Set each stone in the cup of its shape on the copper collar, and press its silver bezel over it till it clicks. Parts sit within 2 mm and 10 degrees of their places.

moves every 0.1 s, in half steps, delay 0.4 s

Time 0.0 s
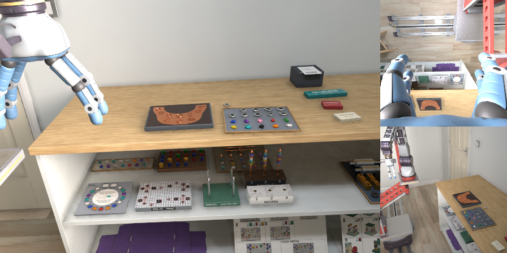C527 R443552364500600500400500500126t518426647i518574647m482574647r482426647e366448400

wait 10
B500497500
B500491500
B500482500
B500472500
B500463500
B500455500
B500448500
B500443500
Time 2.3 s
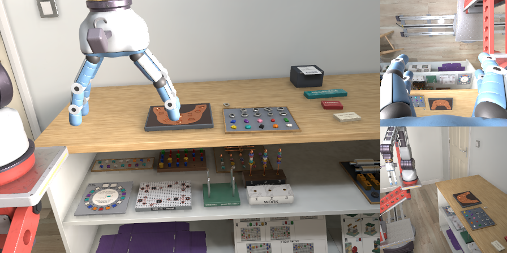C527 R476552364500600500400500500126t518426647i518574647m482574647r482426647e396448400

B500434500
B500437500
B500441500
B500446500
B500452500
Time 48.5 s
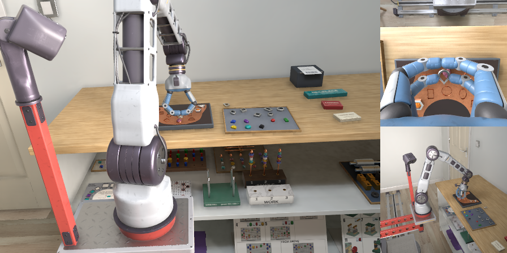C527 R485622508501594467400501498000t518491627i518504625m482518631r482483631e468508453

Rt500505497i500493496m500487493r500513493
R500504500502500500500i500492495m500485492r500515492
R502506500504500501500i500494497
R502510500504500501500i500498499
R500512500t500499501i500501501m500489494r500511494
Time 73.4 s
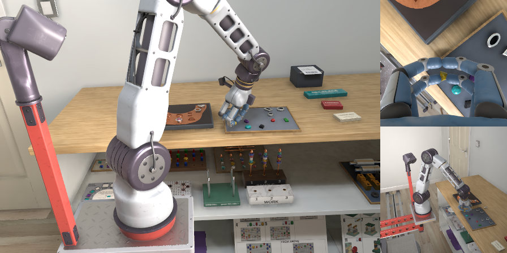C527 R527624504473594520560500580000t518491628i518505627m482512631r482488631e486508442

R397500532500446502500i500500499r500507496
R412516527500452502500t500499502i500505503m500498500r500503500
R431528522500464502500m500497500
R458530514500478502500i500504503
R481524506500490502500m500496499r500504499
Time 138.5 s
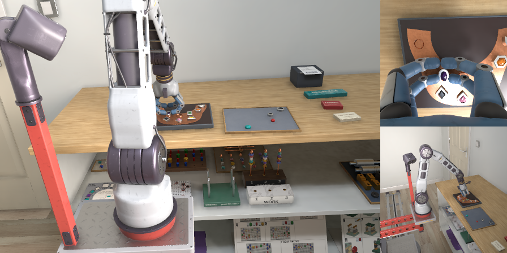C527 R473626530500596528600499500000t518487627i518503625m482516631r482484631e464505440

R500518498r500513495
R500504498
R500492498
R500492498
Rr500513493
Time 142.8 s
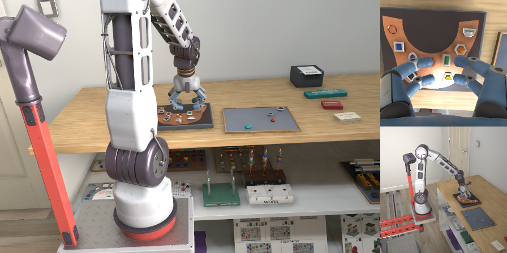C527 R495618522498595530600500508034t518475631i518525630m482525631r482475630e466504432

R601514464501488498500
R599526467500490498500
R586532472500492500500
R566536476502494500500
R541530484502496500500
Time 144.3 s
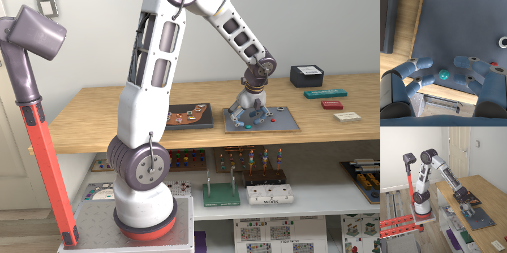C527 R544628504491594533597500525034t518475630i518525630m482525631r482475630e490509441

Rt500496500i500499500m500499500r500501500
Rt500501501i500496501m500496501r500504501
Rt500504501m500496501
Rt500506500m500499500r500500501
R500498500t500501499i500499499m500498498r500502498
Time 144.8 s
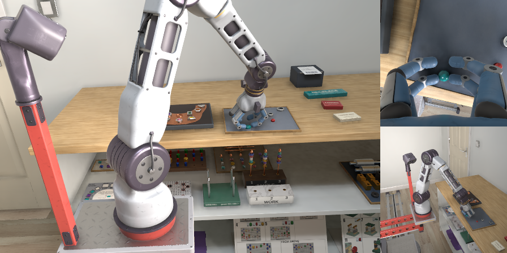C527 R544630504491594532597500525019t518481630i518516629m482517630r482483629e491509442

R500490500t500501499i500497498m500495497r500505497
R498476500502498500500t500502498i500494496m500492496r500509495
R476464510502490500500t500504498i500493496m500490495r500510495
R449458518500482500500t500503498
R420460529500472500500t500501499i500498499
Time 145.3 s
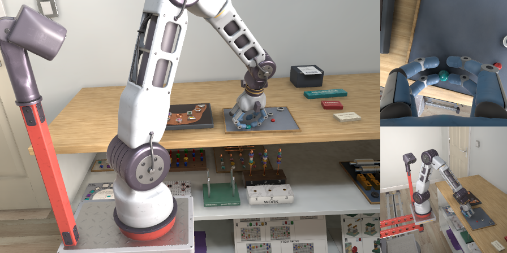C527 R544630504491594532597500525012t518485630i518513630m482516631r482484631e491509442

R401466533500464500500
R391480536500460500500
R389494536500460502500
R390500538500460502500
R392500538500460502500
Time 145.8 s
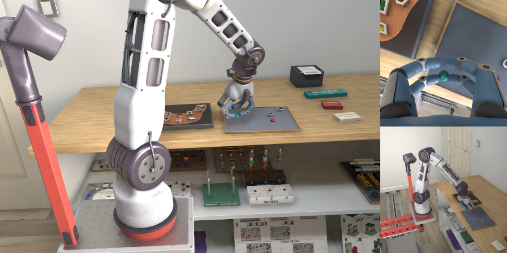C527 R527619510485594530590499545002t518488628i518506626m482516631r482484631e480506438

R391500536500460502500
R393502535500462502500
R406514530500466502500
R427530523500472502500
R454532515500484502500
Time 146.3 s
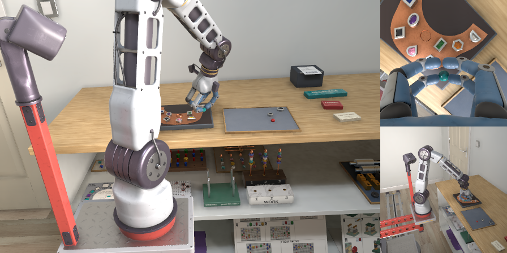C527 R500618519476594524569500572002t518488628i518506626m482516631r482484631e474505438

R477526507500492502500
R492516502
hold
hold
hold
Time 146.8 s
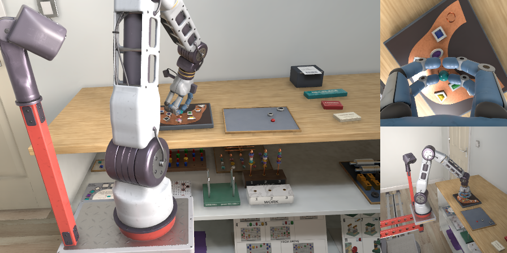C527 R480623526471594517550500587002t518488628i518506626m482516631r482484631e471506445

R500502502497500497500
R499504504494500493500
R499504502
R500504500498500499500
R500504500
R500504500
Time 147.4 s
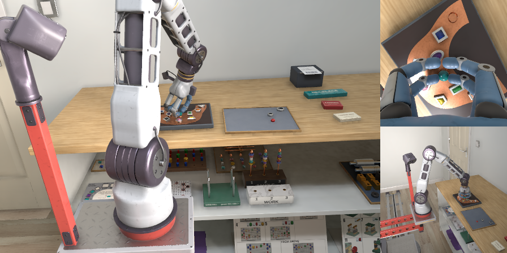C527 R480625526471594516549500587002t518488628i518506626m482516631r482484631e472507447

hold
hold
hold
R500502500t500498501i500502501m500492496r500508496
R500504500t500492502i500510503m500501498r500500498
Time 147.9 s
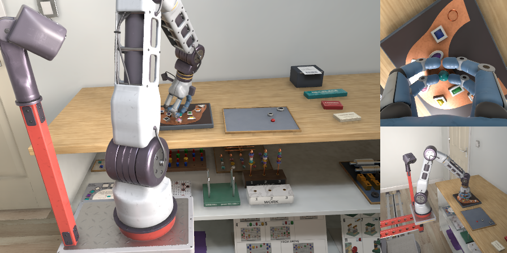C527 R480626526473595514549501587002t518488628i518506626m482516631r482484631e472507448

R500502500t500485504i500519504m500510500r500491500
R500498500t500485502i500520503m500513500r500487500
R500486500m500512501r500488501
R504476501m500506500
R530466503t500499500
R561462506
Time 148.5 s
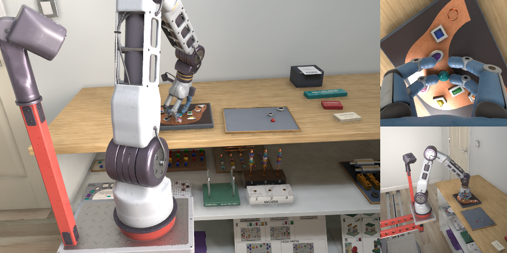C527 R480627526473595514549501587025t518477631i518519630m482520630r482480630e472507448

R593474511500498500500
R612490515
R621498515500498502500
R623500515502498501500
R623502515
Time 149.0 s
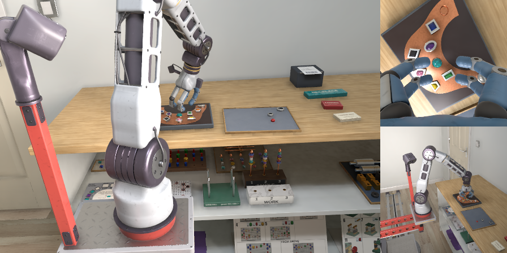C527 R492618527473595514549501587042t518471631i518529630m482529630r482471631e475507447

R623500515
R623500515500498500500
R623500515
R621502515502498500500
R621504515502498500500
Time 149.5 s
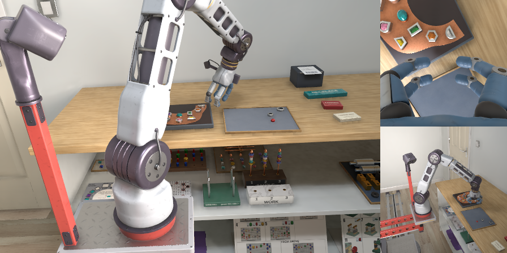C527 R523618530471595515547501588042t518471631i518529630m482529630r482471631e488512455

R623514515
R619526516500498500500
R602534513
R580536510502500500500
R548528505
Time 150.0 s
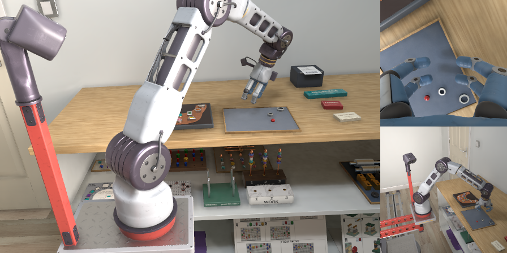C527 R560619534470594515546501589042t518471631i518529630m482529630r482471631e512528466

R521522503502500500500
R506510501
hold
R500498500
hold
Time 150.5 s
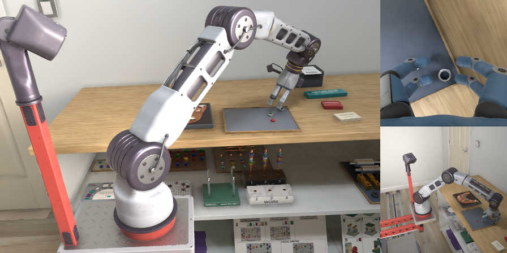C527 R578627536470594515545500589042t518471631i518529630m482529630r482471631e526541471

R500502500t500504500i500498500m500498500r500502500
R500510500t500507500i500495500m500495500r500505500
R500516500t500510500i500492500m500492500r500509500
Rt500510500i500490500m500490500r500511500
Rt500507500i500490500m500489500r500511500
R500500500t500505500i500495500m500495500r500505500
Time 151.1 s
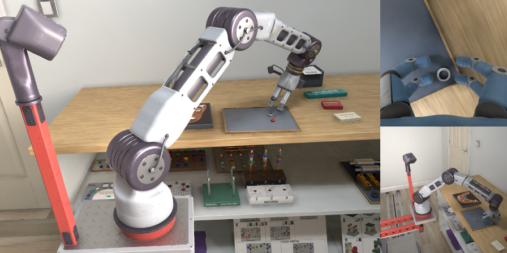C527 R578628536470594515545500589037t518474631i518527630m482527630r482473631e526541471

Rt500498500i500496500m500500499r500500499
Rt500500499m500500499r500500499
Rt500497499m500497498r500503498
Rt500501498i500496497m500493497r500507497
Rt500504497i500492495m500488495r500512495
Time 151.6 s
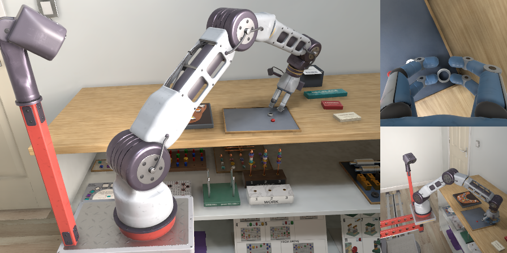C527 R579629536470594515545500589015t518485631i518516630m482519632r482481632e526542471

R500488500t500507497i500490494m500485493r500515493
R496474501
R472464496t500502499i500496499
R443460493
R411460490i500500501
R388468487500502500500i500501501m500486494r500514493
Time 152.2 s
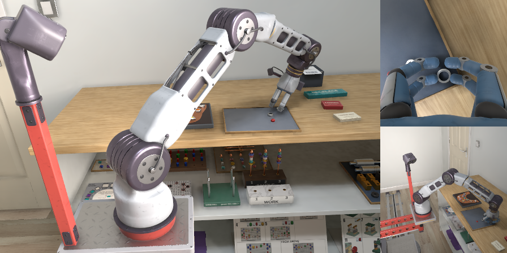C527 R578628536470594515545500589002t518488627i518507625m482519631r482481631e525541471

R379480485t500499501i500502501m500487494r500513494
R379492485i500502501m500488494r500512494
R377498485499502502500t500498501i500502501m500489495r500512495
R377500485i500502501r500511495
R379500485500502500500i500502501
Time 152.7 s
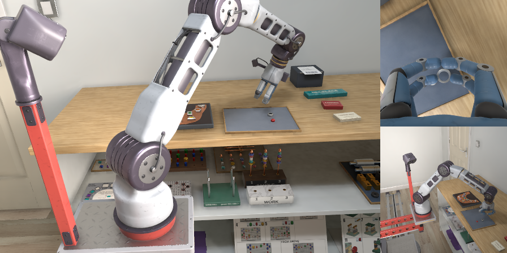C527 R557619534470594516546499589000t518489627i518505626m482519631r482481631e508524464

R379500485500502500500
R377498485i500499500r500512494
R377500485500502502500t500501500i500499499m500488494
R377498485i500498499m500487494r500513494
R381500484
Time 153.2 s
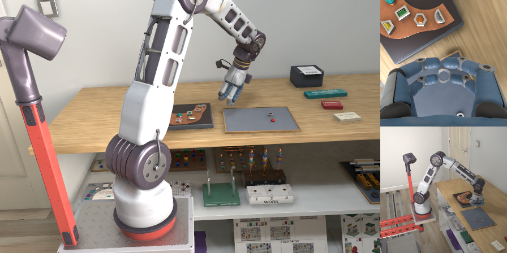C527 R526618531471594516547500588004t518487628i518507627m482519631r482481631e492514457

R396508485
R418518490500502502500m500488494
R449520493i500501500r500512494
R477518497t500499500
R492510500i500501501m500489495
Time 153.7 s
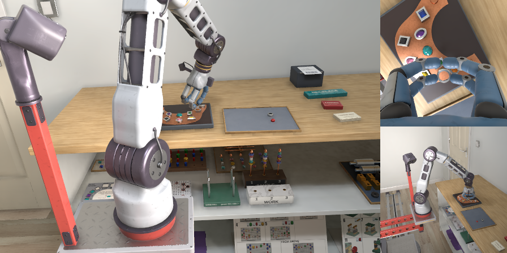C527 R490619527471594517548499587002t518488628i518506626m482519631r482481631e473507445

Ri500501501r500511495
Rm500488494r500512494
hold
Rt500501500i500500499
R500504500i500499499
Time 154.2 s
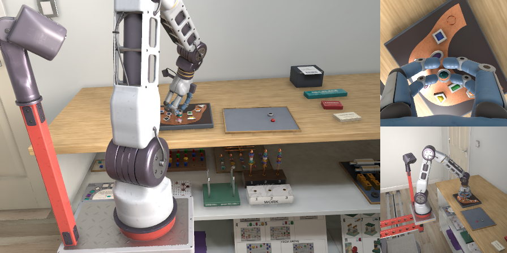C527 R480623526470594517549500587003t518487628i518507626m482519631r482481631e471506445

R500508498500500498500
R500510498
R500512500
R500514500
R500514500i500501500
R500516500t500499500
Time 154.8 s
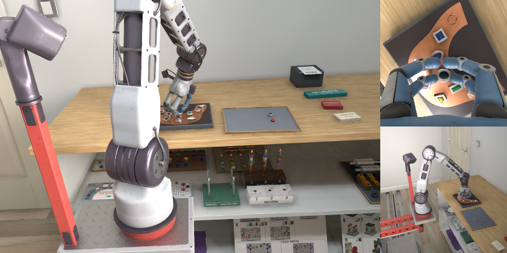C527 R480624526471594517549499587003t518488628i518507626m482519631r482481631e471507446

R500522500
R500522500t500501500i500499500m500487495r500514495
R500516500t500502499i500497499m500486495r500515495
R500504500
R500492500
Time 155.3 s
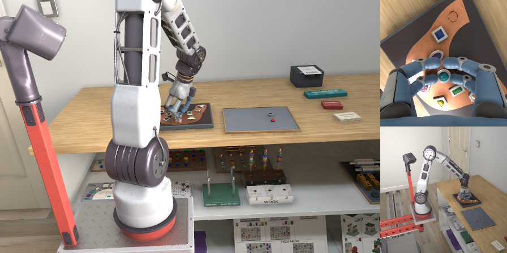C527 R480626526471594517549499587004t518488628i518507626m482520630r482480630e472507447

R500490500m500485494
Ri500501500m500486493
Rt500499501i500502501m500487494r500513494
Rt500497504i500509506m500494499r500506499
Rt500495503i500511505m500495498r500504498
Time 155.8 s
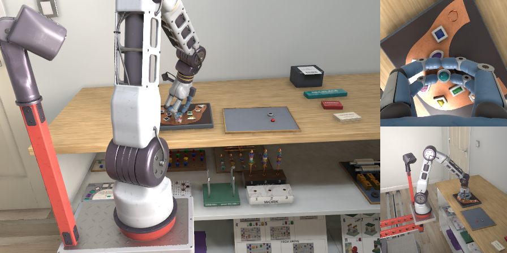C527 R480626526471594517549499587000t518489627i518505625m482519632r482481631e472507447

R500498500t500492502i500512504m500499498r500501498
Rt500490501i500512501m500503497r500497497
R500494500t500492501i500509500m500505497r500495497
R502484500r500495499
R526470496t500498500m500503501r500497501
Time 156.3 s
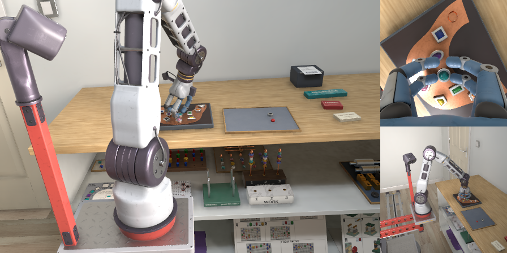C527 R480626526471594517549499587012t518485630i518513630m482519632r482481632e472507447

R558460493
R592470489
R614488486
R622500484
R623502484500502500500
